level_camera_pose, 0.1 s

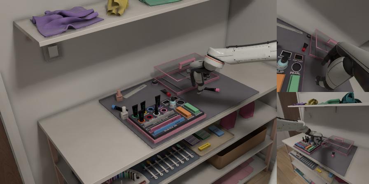R 255 814 1348, 2 99 14, -20 -13 97, 25, tips 21 34 176, 22 99 178, 9 62 106, -14 57 94, -30 55 85. Base. Camera 931, -2 52 85, 100 5 0
R564704587502599514480487597025t500500500i500500500m500500500r500500500l500500500 B500500500

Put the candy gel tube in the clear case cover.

R576706596504599510503490599025
